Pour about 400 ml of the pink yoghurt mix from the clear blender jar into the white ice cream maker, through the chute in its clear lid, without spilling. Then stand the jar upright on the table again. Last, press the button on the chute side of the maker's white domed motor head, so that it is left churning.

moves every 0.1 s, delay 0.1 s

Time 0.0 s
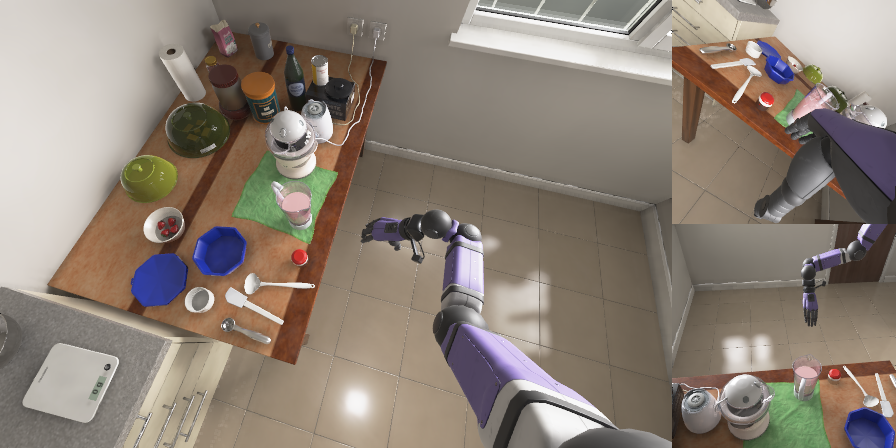C568 R533715320500600500404500527093t515490622i521603619m504605623r487605619l472601598e557643252

hold
Rt500498500i500502499
Rt500491498i500510495m500506497r500503499
Rt499482493i500519488m500514492r500507496l499506496
Rt500478487i500521485m500521486r500519488l499511492
Rt501481485i500517485m500519485r500520485l498517485
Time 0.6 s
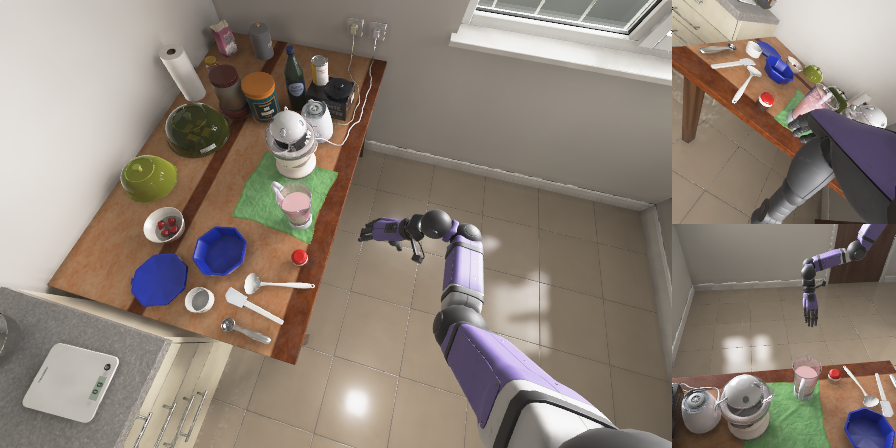C568 R533715320500600500404500527093t514477618i521617612m504614618r487610617l471605596e557643252

Rt499490490r500516487l498515484
Rt500496495i500504495m500507493r500507493
Rt500499498r500506494
Rl499503496
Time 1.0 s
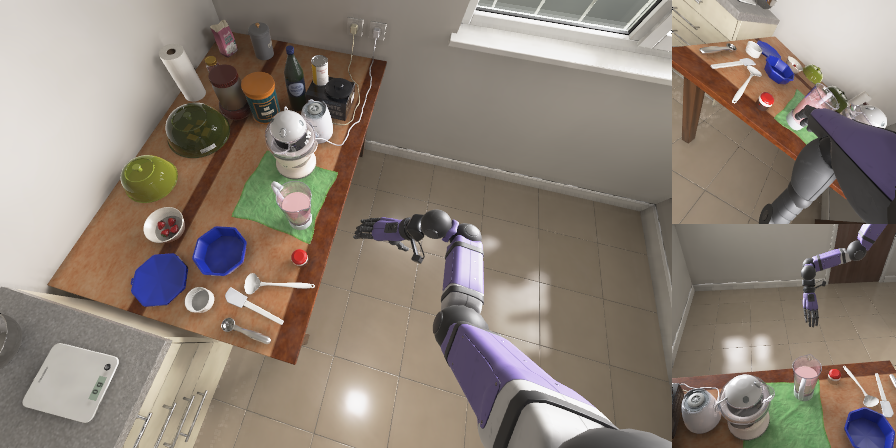C568 R533715321500600500404500527093t514463606i521630600m504631604r487629603l469622580e557643252

B500497500
B500489500
B500478500
B500467500
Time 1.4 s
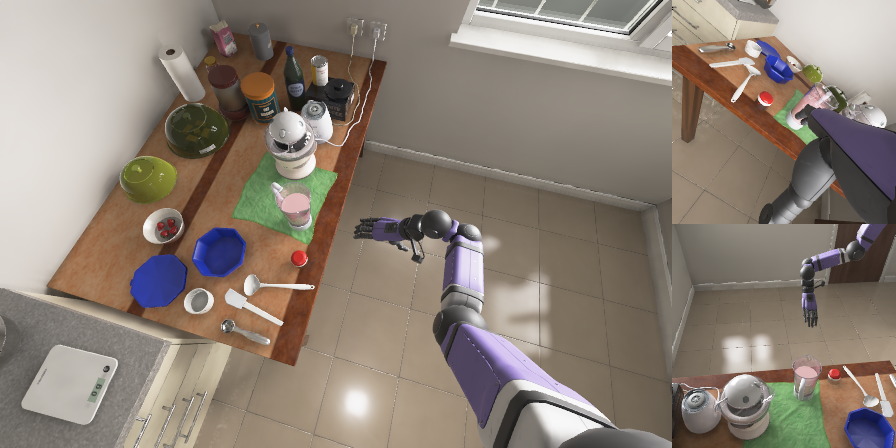C567 R538714327500600500404500528093t515463605i521630599m504632603r487633599l468624577e562642257

B500456500
B500448500
B500441500
B500435501
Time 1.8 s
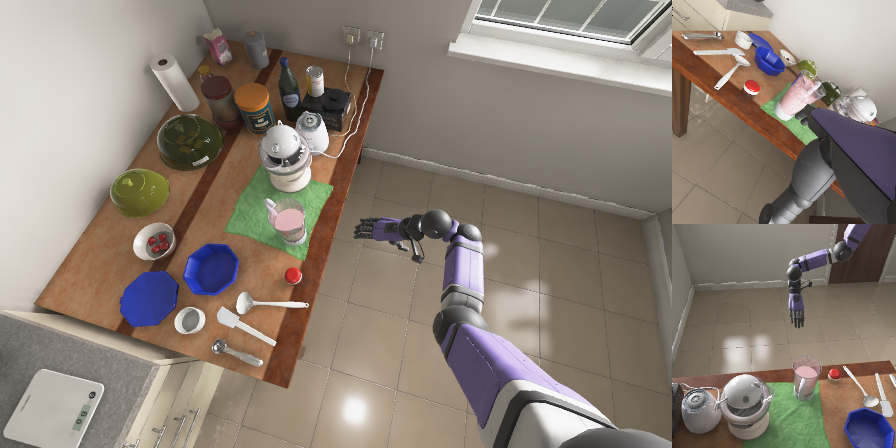C567 R536715327500600500404500527093t515463605i521630599m504632603r487633599l468624577e559643255

B500431501
B501430500
B501431500
B500433500
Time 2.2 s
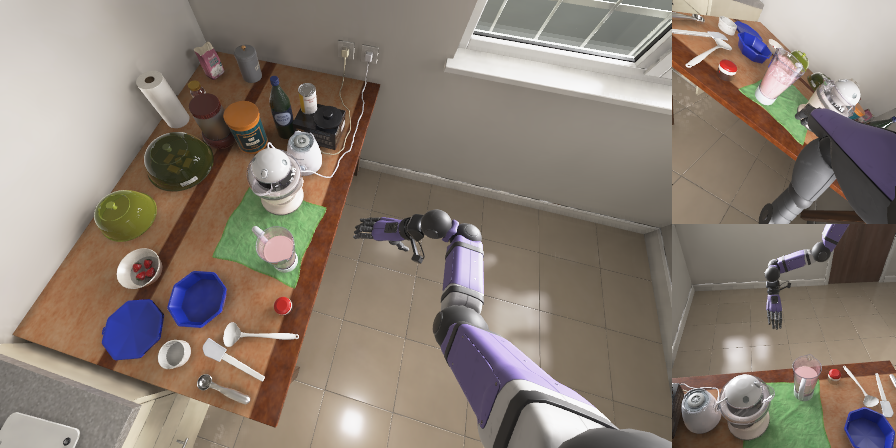C567 R540714326500600500404500528093t515463605i521630599m504632603r487633599l468624577e563642253

B499437500
B500443500
B500451500
B500460500
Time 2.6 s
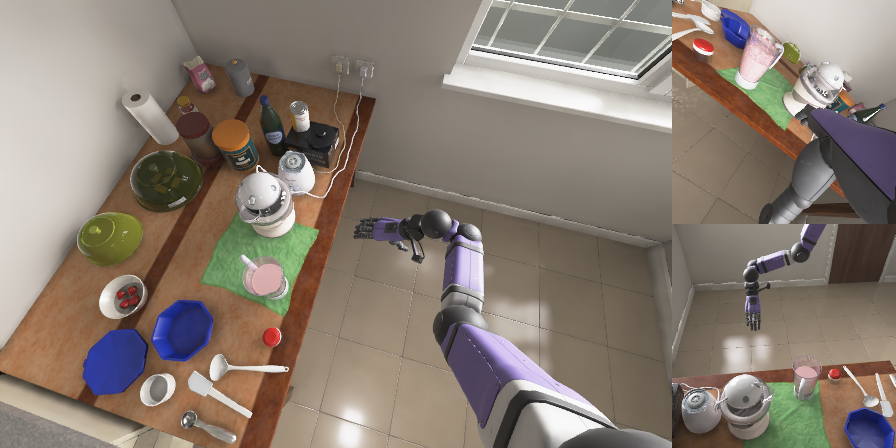C567 R537714323500600500404500527093t515463605i521630599m504632603r487633599l468624577e561641251

B500469500
B500480500
B500491500
hold
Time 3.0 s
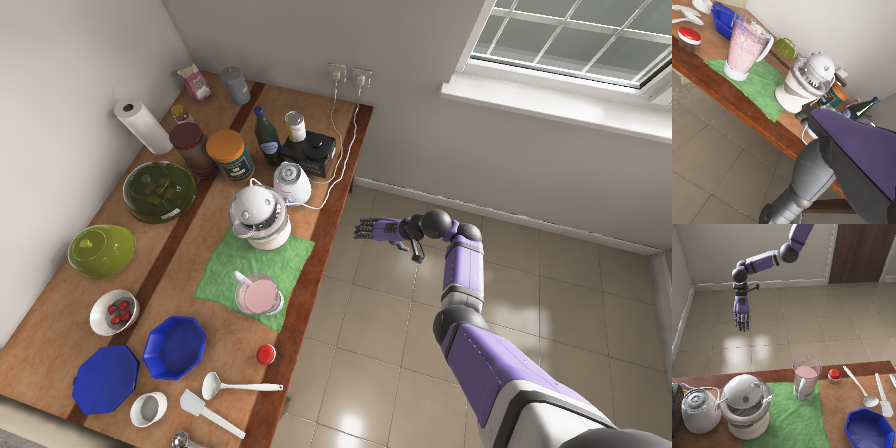C567 R536711322500600500404500527093t515463605i521630599m504632603r487633599l468624577e560639253

hold
hold
hold
hold
R499499499501503500500
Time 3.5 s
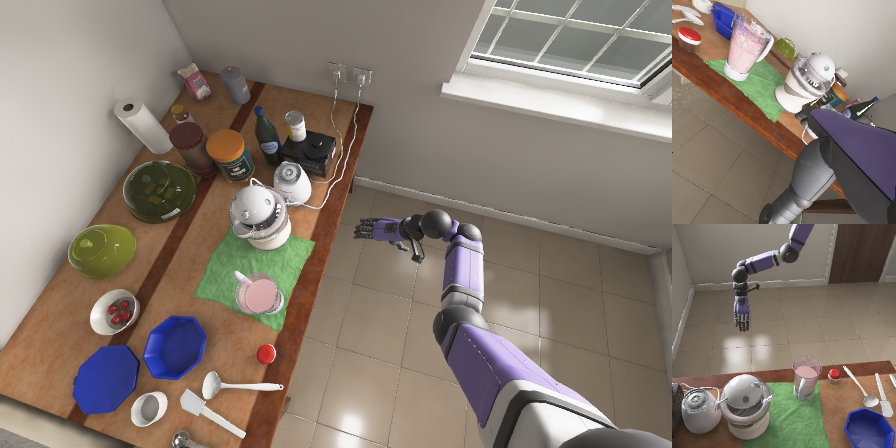C567 R536711321500600500404500527093t515463605i521630599m504632603r487633599l468624577e560639253

R497497497503506500500
R493494493504512500500
R489491491505517501500
R486489487504523504500
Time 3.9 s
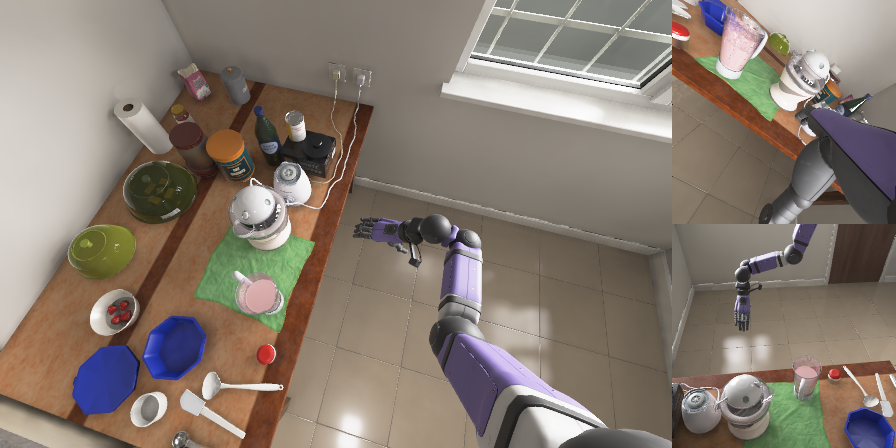C567 R535710320500600503407499536093t515463605i521630599m504632603r487633599l468624577e557641245

R485486486504526507500
R484485485502527509500
R483484485501526511500
R483483485500526513500
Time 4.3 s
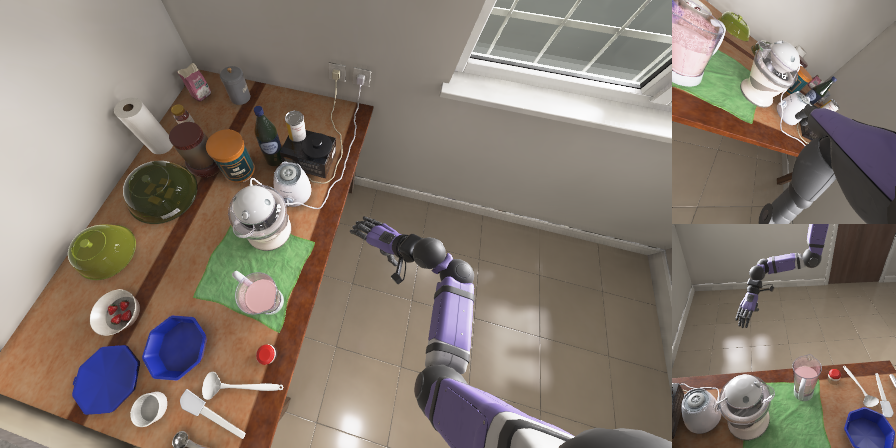C567 R528704315494599508426490566093t515463605i521630599m504632603r487633599l468624577e548645223

R482483484499525514500
R481482483499524515500
R480481482499523516500
R478480480499522518500
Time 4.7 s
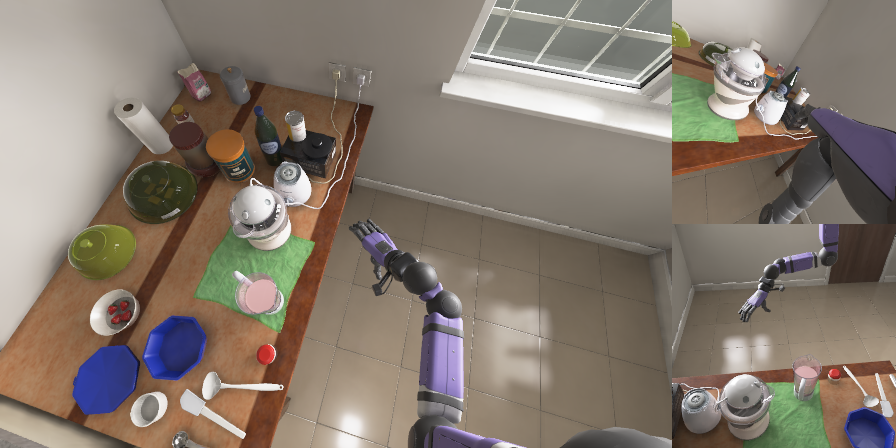C567 R520697309478597512458479588093t515463605i521630599m504632603r487633599l468624577e543643203

R477478480499520520500
R477479479499516520500
R478480480499513518500
R478480481499511517500
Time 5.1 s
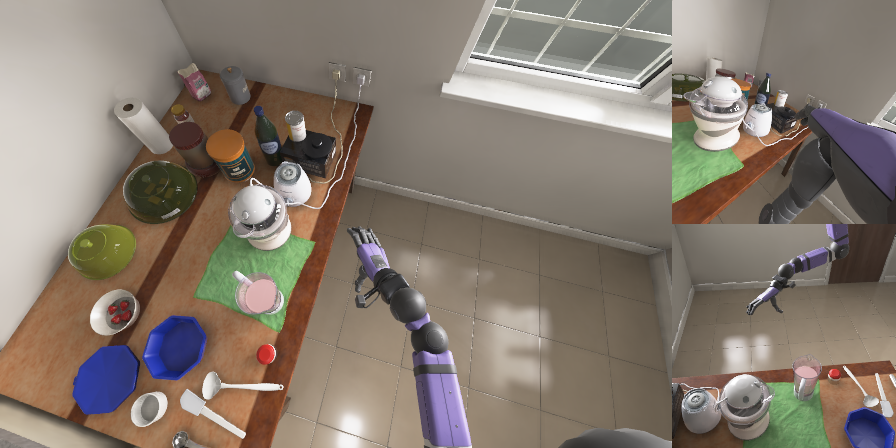C567 R510687300457588519491475596093t515463605i521630599m504632603r487633599l468624577e549638185

R480481482500508517500
R481483483500505516500
R481483484500504515500
R481483484499503515500
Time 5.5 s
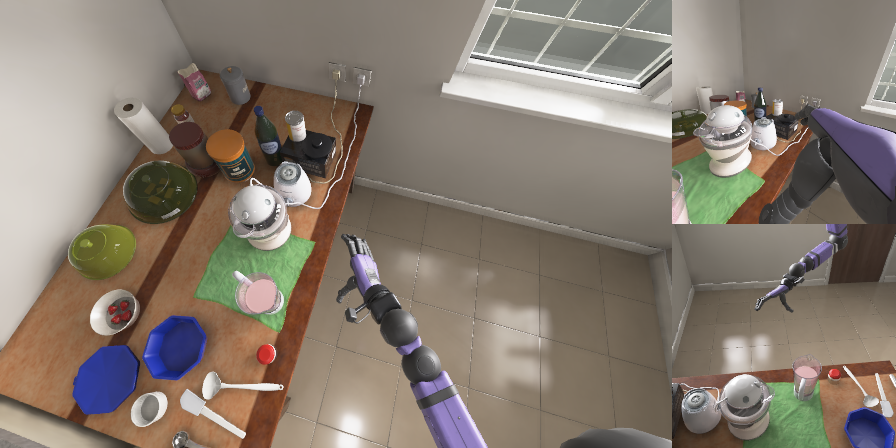C567 R501679293440576525509476597093t515463605i521630599m504632603r487633599l468624577e565634180

R481484484499501515500
R480484484500500515500
R480484484500500516500
R478484484499499517500
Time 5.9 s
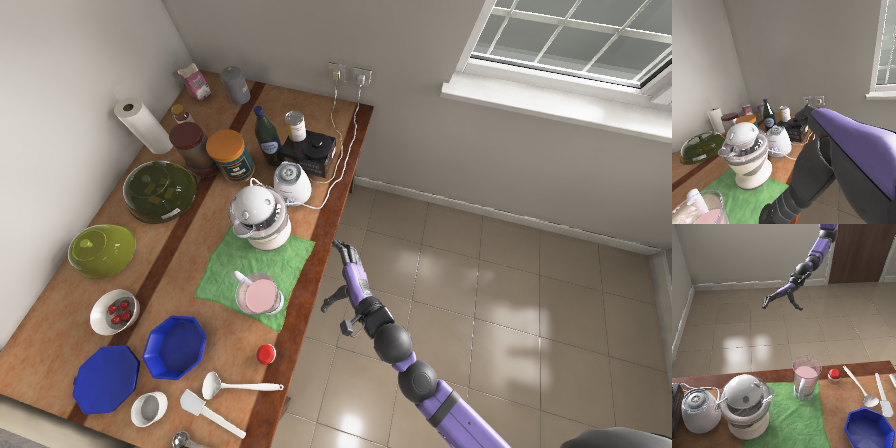C567 R493671286425561526517480596093t515463605i521630599m504632603r487633599l468624577e582632187

R475484483499498519500
R472484483499498520500
R471485484499499520500
R469487485499500520500
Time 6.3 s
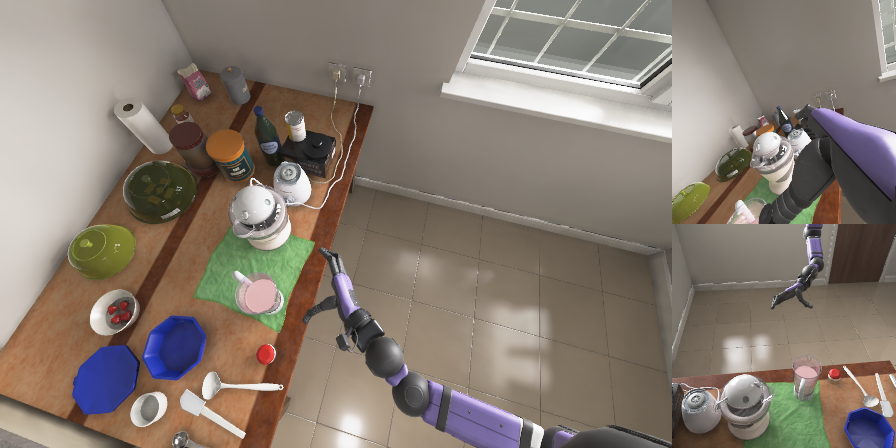C567 R482664280411540524520486597093t515463605i521630599m504632603r487633599l468624577e593632207

R468488485499501521500
R463489484499504524500
R462491485499506524500
R469493488500506518500
